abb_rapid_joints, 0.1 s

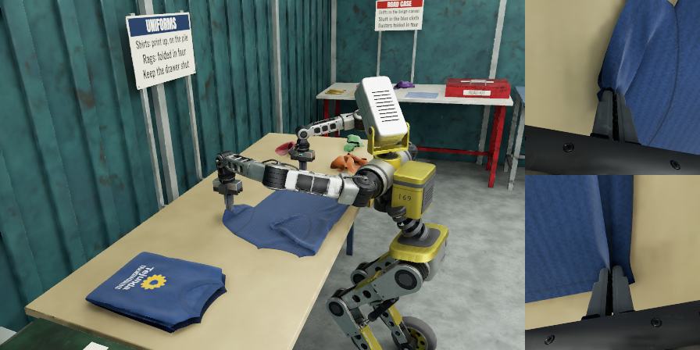R joints 111 29 -115 79 111 -80 -55, 520 -166 843, 0 0 -100, 99 16 0, 4. L joints 111 42 -116 61 109 -87 -65, 554 348 866, 0 0 -100, -99 -16 0, 3. Torso joints 252. Base. Camera -505 1481 1620, 57 -73 -37, -80 -60 -5
T_ROB_R: MoveAbsJ [111.3,29.1,-115.4,79.2,111.5,-80.0,-55.1], vmax, fine, tool0;
T_ROB_R: g_MoveTo 3.6;
T_ROB_L: MoveAbsJ [111.0,41.7,-116.1,61.4,109.2,-87.5,-65.4], vmax, fine, tool0;
T_ROB_L: g_MoveTo 2.9;
Set_torso [251.6];
Set_base [0.0,0.0,0.0];

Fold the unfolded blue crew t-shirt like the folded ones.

T_ROB_R: MoveAbsJ [112.3,30.1,-115.1,81.1,111.3,-80.1,-54.2], vmax, fine, tool0;
T_ROB_R: g_MoveTo 0.0;
T_ROB_L: MoveAbsJ [113.7,43.8,-115.6,65.6,108.9,-90.1,-63.1], vmax, fine, tool0;
T_ROB_L: g_MoveTo 0.0;
